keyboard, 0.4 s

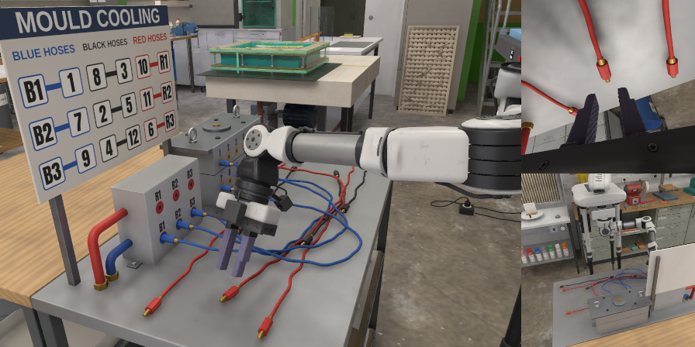R -60 425 602, -30 87 -40, 79 -2 -62, 25. Base. Camera 489, -1 38 92, 100 2 0

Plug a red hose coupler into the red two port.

> d1 f31 j1
